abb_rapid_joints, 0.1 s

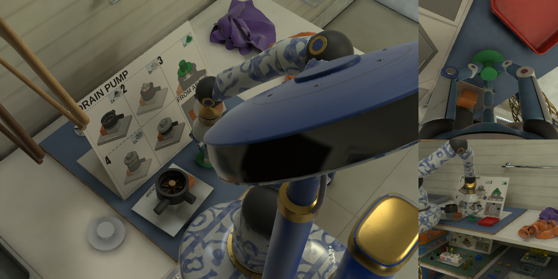R joints 80 54 61 128 -73 48 -155, 370 -174 52, 0 0 -100, -99 -11 0, 23, tips 0 -19 145, 17 10 145, -17 9 145. Torso joints 510. Base. Camera -218 530 1355, 38 -46 -80, -75 -66 2
MoveAbsJ [80.1,54.5,60.9,127.7,-72.8,48.0,-155.1], vmax, fine, tool0;
g_MoveTo 22.8;
Set_thumb [0.0,-19.1,145.2];
Set_index [17.4,10.0,145.0];
Set_middle [-16.6,9.5,145.0];
Set_torso [509.9];
Set_base [0.0,0.0,0.0];

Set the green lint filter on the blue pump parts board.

MoveAbsJ [78.9,55.1,59.1,127.9,-75.0,46.9,-153.2], vmax, fine, tool0;
g_MoveTo 19.2;
Set_thumb [0.0,-20.1,145.2];
